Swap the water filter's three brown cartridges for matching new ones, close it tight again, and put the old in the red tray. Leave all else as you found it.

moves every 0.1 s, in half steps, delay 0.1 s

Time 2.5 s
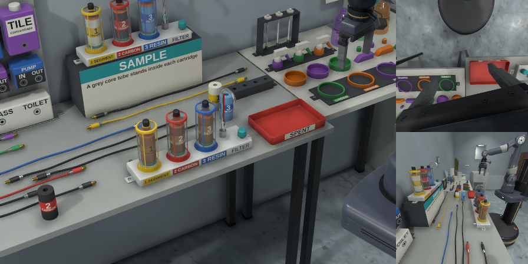C535 R603729660500600500429500429110e628643583

hold
B502502499
B506508496
B513517492
B519525488
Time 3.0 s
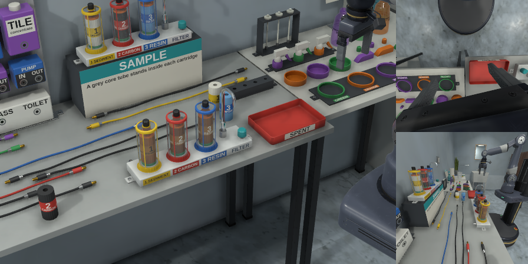C535 R601729660500600500429500430110e627643583

B525532485
B530538482
B534543480
B538547477
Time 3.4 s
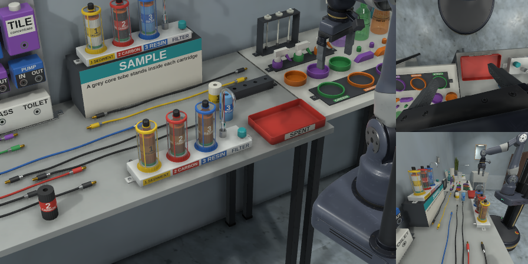C535 R587729660500600500425500433110e611643582

B540550476
B541551476
B541552475
B540550476
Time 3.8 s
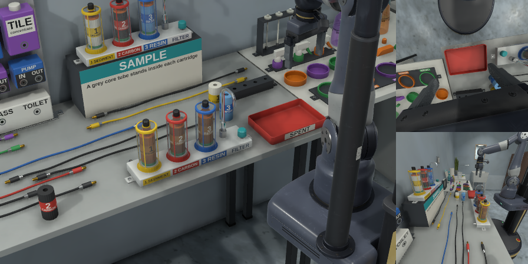C535 R565729661500600500421500439110e584643581

B538548477
B536545478
B532540481
B527533484
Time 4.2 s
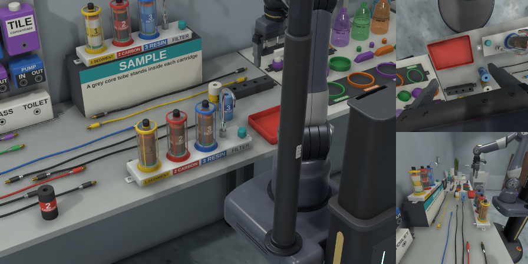C535 R545729663500600500417500445110e558643583

B521527487
B515520491
B509512495
hold
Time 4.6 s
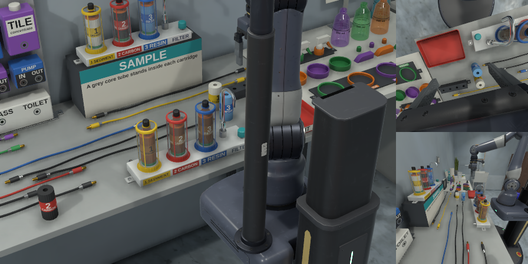C535 R535729665500600500415500448110e543643584

hold
hold
hold
hold
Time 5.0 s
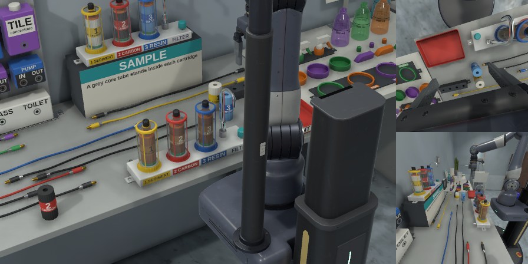C535 R535729665500600500415500448110e542643585

R494500494500514500500
R485500486500534500494
R472500478500560500500
R461502468500584500494
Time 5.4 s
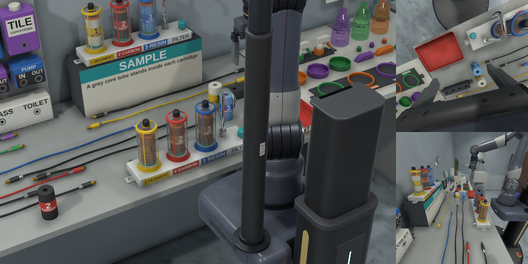C535 R533729663500600500407500464104e542643583

R455502463500598500500
R454500460500604500494
R453502459502606501500
R452502460502606501495
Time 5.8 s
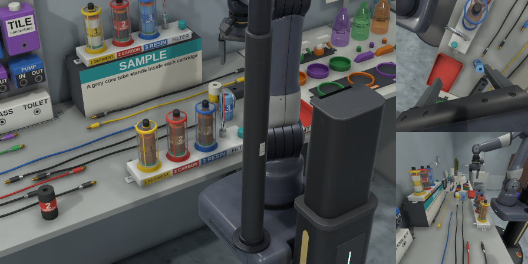C535 R522730655501600500407500537093e542642578

R453502461499606502500
R453502461499606502495
R452500460499606502500
R453500461501606503495
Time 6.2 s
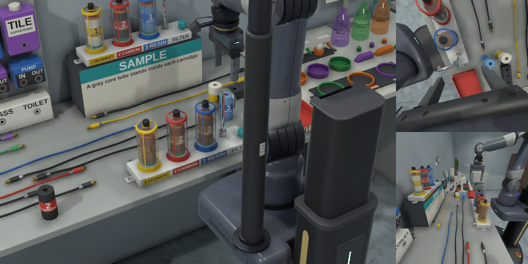C535 R511730646501600500462500593083e544643573

R453502461502606501500
R453502461499602502497
R459506467499590502500
R469512474499572502500
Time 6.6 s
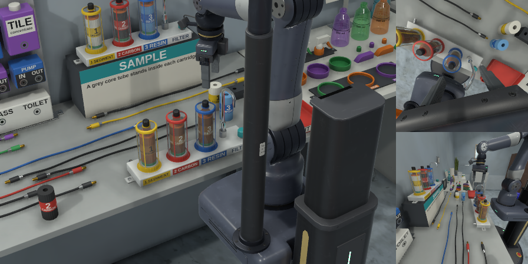C535 R501730637500600500538500593075e547643571

R483522485499544502500
R493526493500520500500
R498518499500506500500
hold
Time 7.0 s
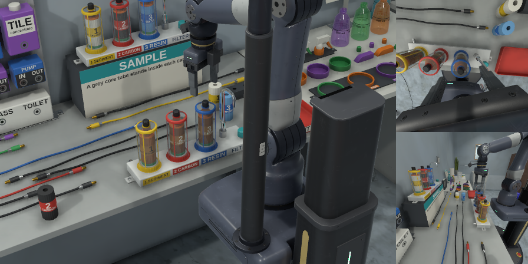C535 R497735634500600500562500578075e546643573

hold
hold
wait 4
R502508497
R504522490
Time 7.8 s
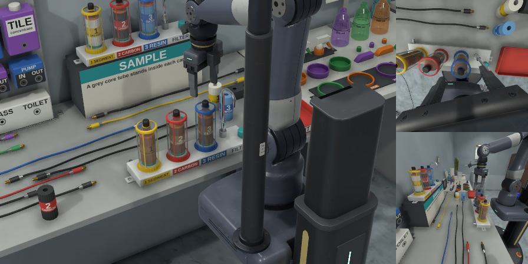C535 R497736634500600500562500578075e546643573

R503542488
R502556489
R501562494
R503560499
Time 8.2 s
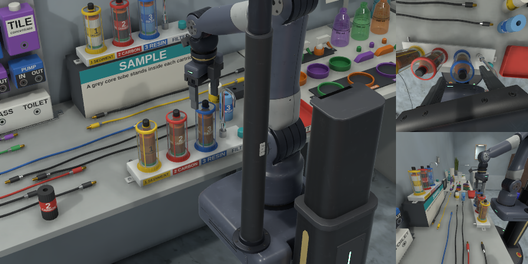C535 R498746632500600500562500578075e545643575

R503546499
R500528500
R500512500
R502504501
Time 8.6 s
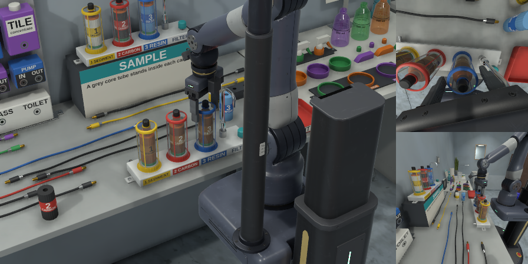C535 R498755632500600500562500578075e540643580

hold
R503500499500500500460
R500498500500500500460
R500498500500500500460
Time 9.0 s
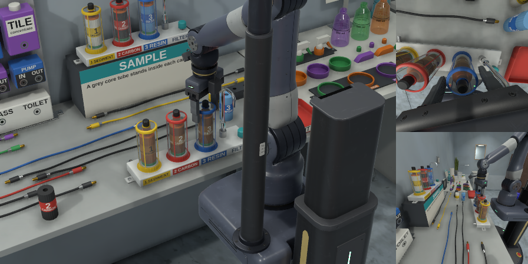C535 R498755632500600500562500578067e540643580

R500500500500500500460
R501500498500500500490
R501500498500500500490
R501500498500502500490
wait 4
R500500500500472500500
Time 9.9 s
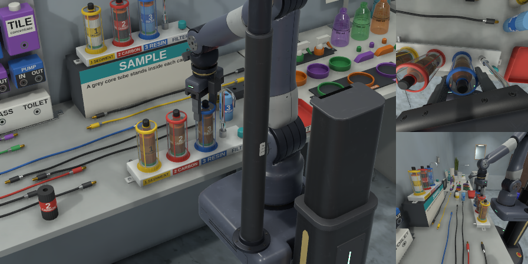C535 R498755632500600500562500578057e540643580

R500500500500438500500
R500500500500408500500
R500500500500392500500
R500500500500384500500
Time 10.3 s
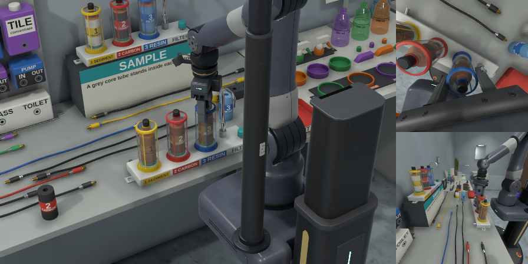C535 R498755632500600500516500599057e540643580

R502500501500384500500
R502500501500386500500
R502500501500384500500
R502500501500382500500
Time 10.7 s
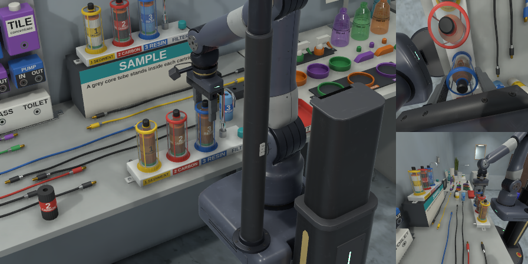C535 R498755632500600500434500575057e540643580

R501500503501384498500
R501500503501382498500
R501500503501384498500
R499500502501384498500
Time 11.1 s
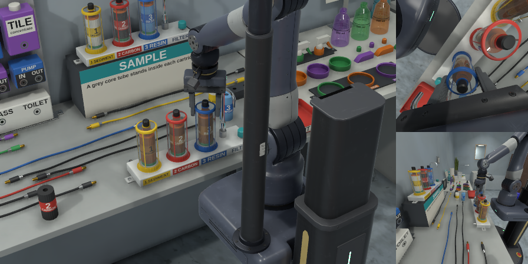C535 R498754632500600500400500496057e540643580

R499500502501384498500
R498500503501384498500
R498500503501382498500
R498500503501384498500
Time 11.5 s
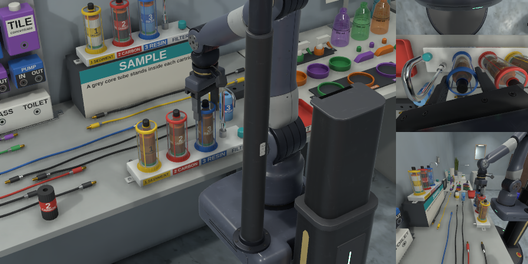C535 R498754632500600499440499420057e540643580

R499500502503384499500
R497500501503382499500
R497500501502382501500
R497500501502384501500
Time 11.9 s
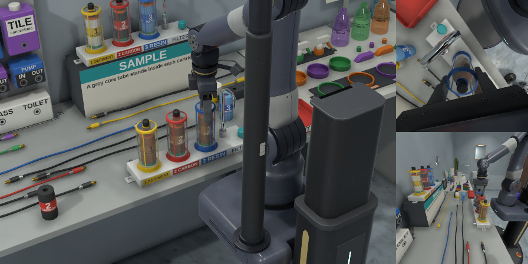C535 R499754632500600499524499403057e540643580

R497500501502384501500
R497500501502382501500
R498500499502382501500
R498500499502384501500
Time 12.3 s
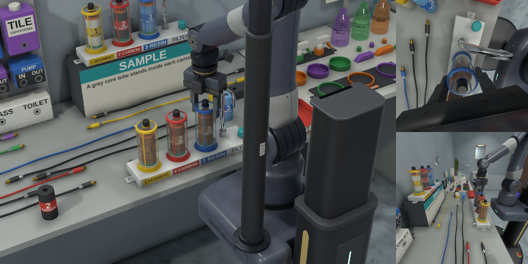C535 R498754632500600500590500457057e540643580

R498500499500386500500
R498500499500402500500
R498500499500424500510
R498500499500458500500
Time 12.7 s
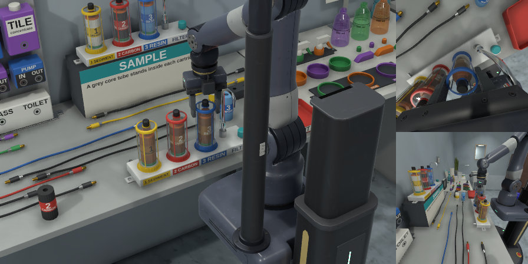C535 R498754632500600500594500533058e540643580

hold
hold
R502500501500506500500
R502500501500530500500
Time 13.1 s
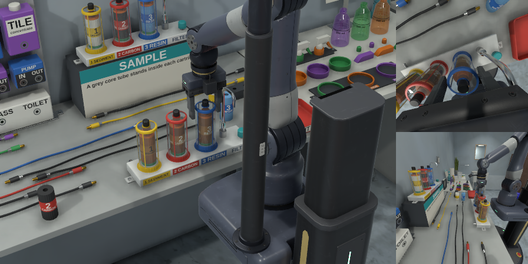C535 R498754632500600500590500544067e540643580

R502500501499560502500
R500498500501588503500
R501498498500606500500
R501500498500614500500
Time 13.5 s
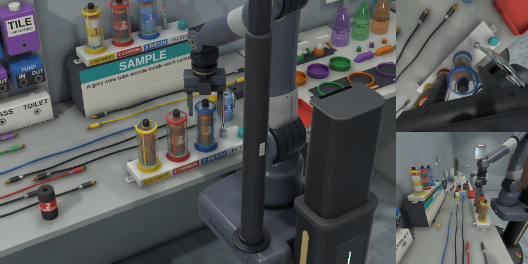C535 R498754632499600500600501493067e540643580

R502500501500616500500
R502500501500618500500
R502500501500618500500
R500500500500618500500
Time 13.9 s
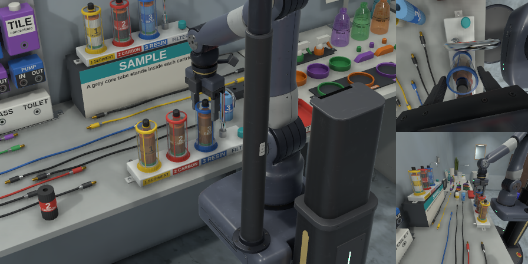C535 R498754632500600500558500418067e541643580

R500500500500616500500
R500500500500616500500
R502500501500618500500
R502498501500618500500
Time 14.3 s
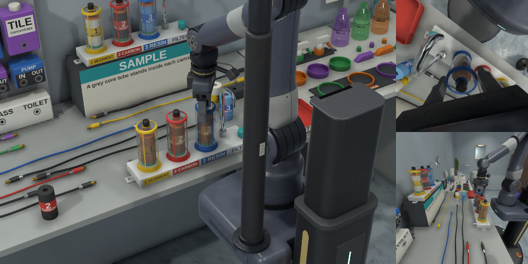C535 R498754632500600500473500404067e540643580

R502498501500618500500
R500500500502616501500
R501500498502618501500
R501500498499616502500
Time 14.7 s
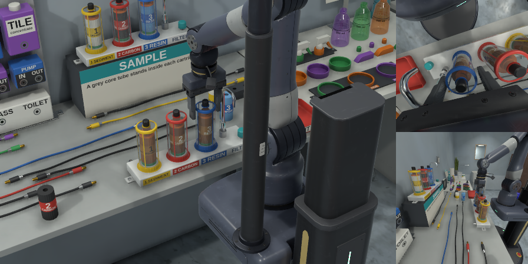C535 R498754632500600500408501461067e540643580

R502500501499616502500
R502500501500616500500
R500500500500614500500
R500500500500596500500
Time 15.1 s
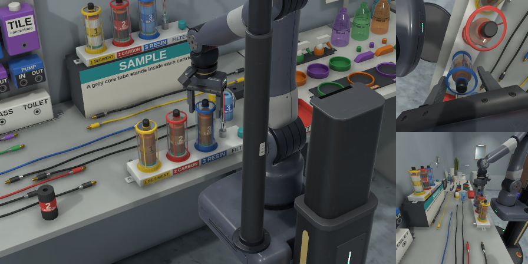C535 R498754632500600500411500546067e540643580

R500498500500574500460
R500498500500542500460
R502500501502514501460
R501500503502502501460
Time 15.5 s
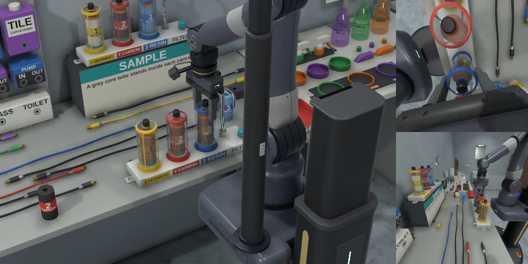C535 R498754632500600500441501581057e540643580

R501500503502500501490
R501500503502500501490
R501500503502498501490
hold
hold
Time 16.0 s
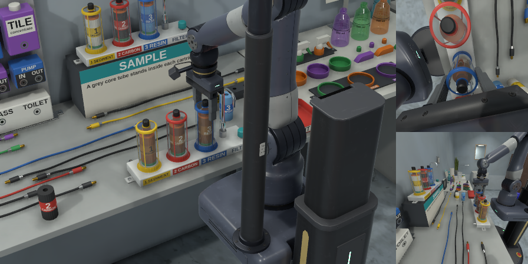C535 R498754632500600500441501581057e540643580

R501500503502500501500
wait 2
R501500503502470501500
R501500503502438501500
R501500503500410500500
R501500503500390500500
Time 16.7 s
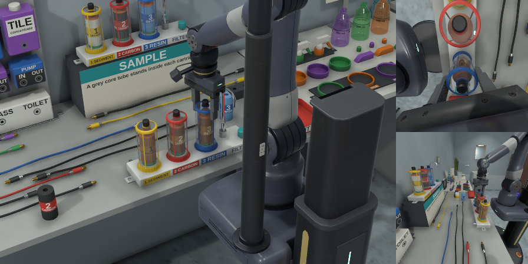C535 R498754632500600500425501566057e540643580

R499500502500382500500
R499500502500380500500
R499500502500382500500
R499500502500380500500
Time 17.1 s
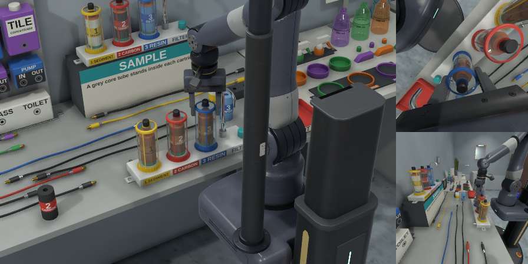C535 R498754632500600500401500488057e541643580

R499500502500380500500
R499500502500380500500
R499500502500382500500
R497500501500382500500
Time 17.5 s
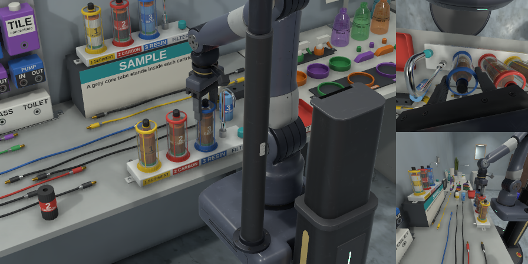C535 R498754632500600500448500415057e541643580

R497500501500380500500
R497500501500382500500
R497500501500382500500
R497500501501380498500
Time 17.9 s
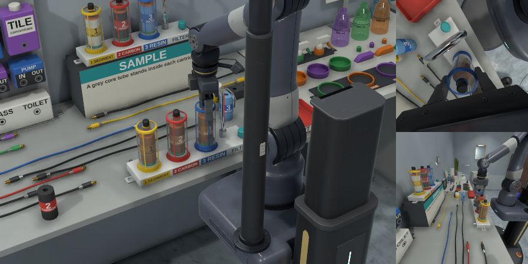C535 R498754632500600500533500405057e541643580

R498500499501382498500
R498500499501382498500
R498500499501380498500
R498500499501382498500
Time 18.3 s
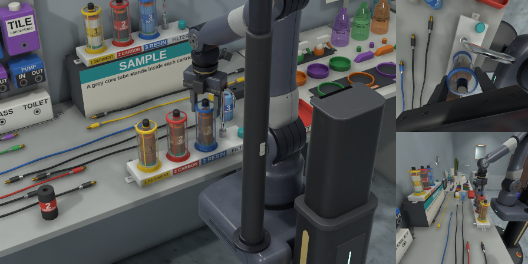C535 R498754632499600500594500466057e541643580

R498500499501400498500
R498500499501424498510
R500500500501456498500
hold
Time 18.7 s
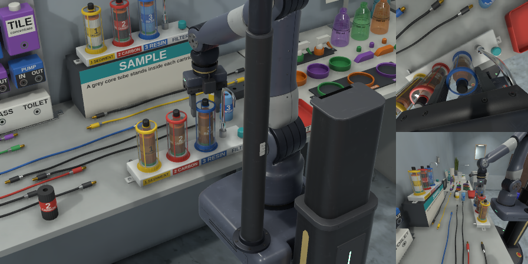C535 R498754632500600499593501537057e541643580

hold
R501500498500504500500
R501500498500528500500
R502500501502558501500
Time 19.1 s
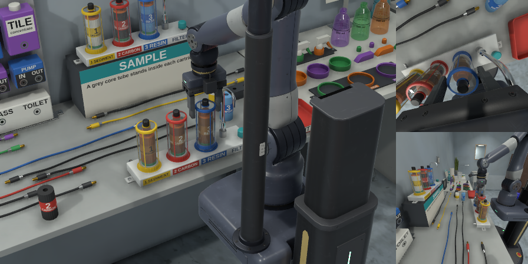C535 R498754632500600500591500542067e541643580

R502498501502588501500
R500498500500608500500
R500500500500614500500
R502500501500616500500
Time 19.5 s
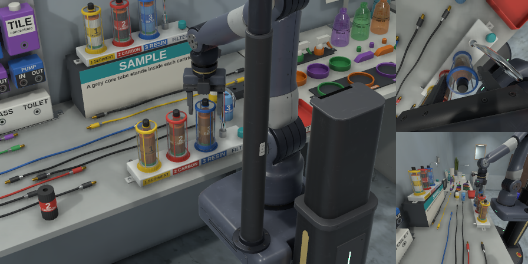C535 R498753632500600500598500482067e541643580

R502500501499616502500
R500500500499618502500
R501500498500618500500
R501500498500618500500
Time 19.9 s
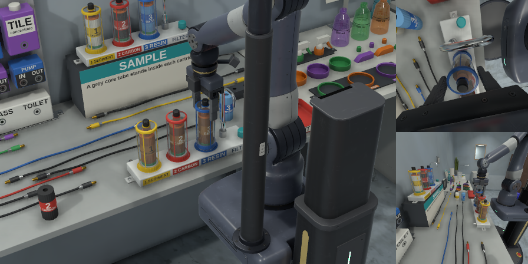C535 R498754632500600500548500412067e541643580

R502500501500616500500
R502500501500616500500
R502500501500618500500
R500498500500616500500
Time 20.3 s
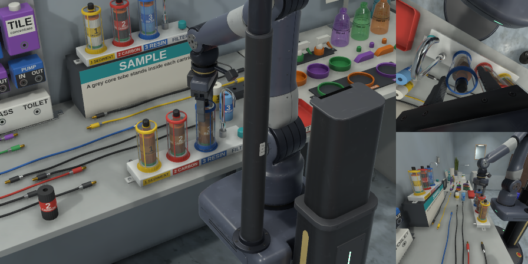C535 R498754632500600500462500407067e541643580

R500498500500616500500
R500500500500618500500
R502500501500618500500
R502500501502616501500
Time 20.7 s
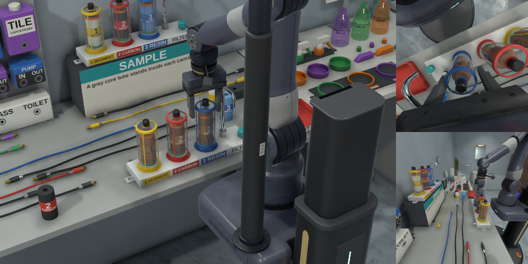C535 R498754632501600500404500471067e541643580

R500500500502616501500
R501500498499614502500
R502498501499598502500
R502498501500574500460
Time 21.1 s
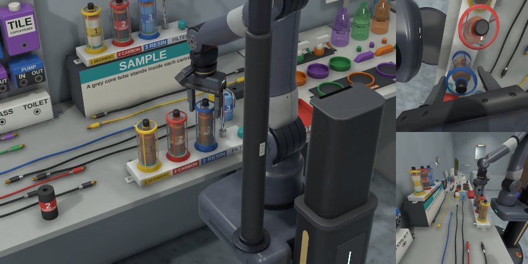C535 R498754632500600500417500556067e541643580

R500500500500542500460
R500500500500514500460
R500500500502500501460
R499500502500494500490
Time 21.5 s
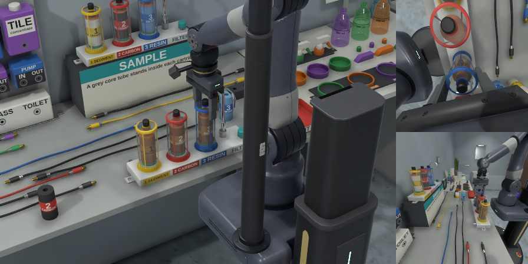C535 R498754632500600500442500581056e541643580

R499500502500470500490
R499500502502440501490
R499500502500410500500
R499500502500390500500
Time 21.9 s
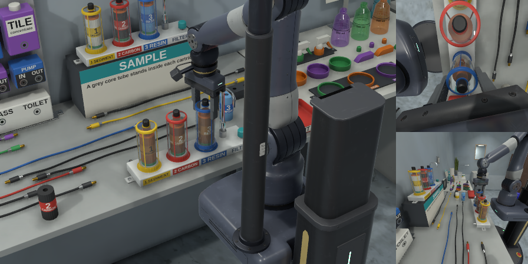C535 R498754632500600500425500566056e541643580

R499500502500384500500
R499500502500382500500
R499500502500380500500
R499500502500380500500
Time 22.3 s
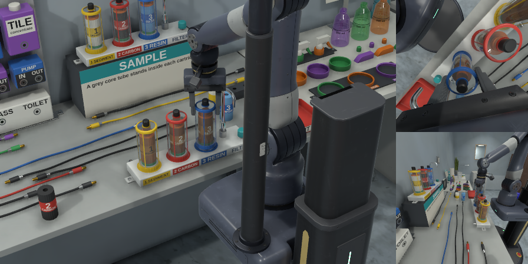C535 R498753632500600500401500488056e541643580

R499500502500380500500
R499500502500382500500
R499500502500380500500
R499500502500380500500
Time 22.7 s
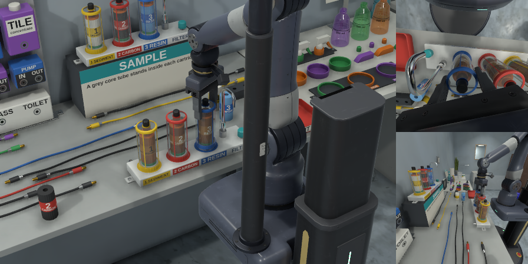C535 R498753632500600500447500415056e541643579

R497500501500380500500
R497500501500382500500
R497500501500382500500
R497500501500382500500
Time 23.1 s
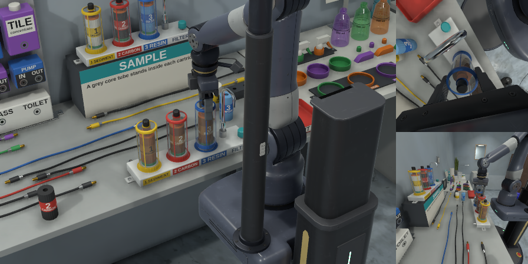C535 R498753632500600500533500406056e541643579

R498500499500380500500
R498500499500380500500
R498500499501380498500
R498500499501384498500
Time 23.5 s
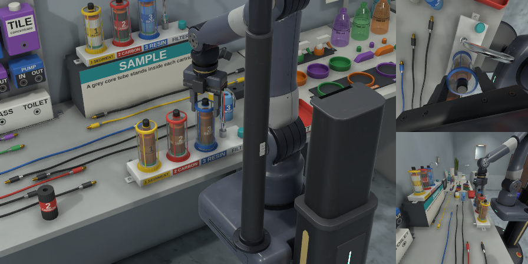C535 R498753632500600500594500466056e541643579

R500500500500400500500
R500500500500424500500
R500500500501456498500
hold
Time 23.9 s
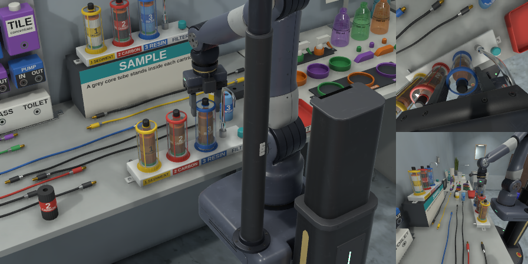C535 R498753632500600500593500538056e541643579

hold
R500500500500500500511
hold
hold
